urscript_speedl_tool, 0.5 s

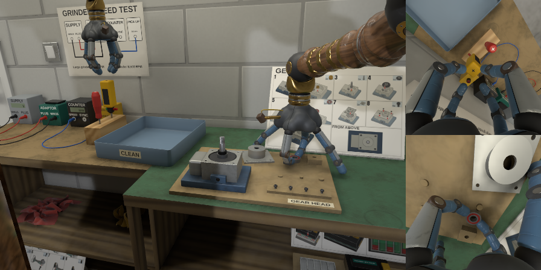R 266 379 811, 0 100 0, 64 0 77, 29, tips 0 -24 162, 140 0 162, 0 25 162, -136 0 165. L -392 120 1171, 0 100 0, -27 0 -96, 52, tips 0 36 179, 36 0 179, 0 -35 178, -35 0 179. Base. Camera 1251, -1 33 94, 100 4 0

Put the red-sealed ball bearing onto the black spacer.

speedl(in_tool([-0.001, -0.001, -0.015, 0.00, 0.00, 0.00]), a=5) # right
rq_move(237) # right
set_thumb([0.000, 0.002, -0.001]) # right
set_index([-0.007, 0.000, 0.006]) # right
set_middle([0.000, 0.000, 0.000]) # right
set_ring([0.026, 0.000, 0.016]) # right
speedl(in_tool([0.000, 0.000, 0.000, 0.00, 0.00, 0.00]), a=5) # left
rq_move(187) # left
set_thumb([0.000, 0.000, 0.000]) # left
set_index([0.000, 0.000, 0.000]) # left
set_middle([0.000, 0.000, 0.000]) # left
set_ring([0.000, 0.000, 0.000]) # left
set_base([0.000, 0.000, 0.000])
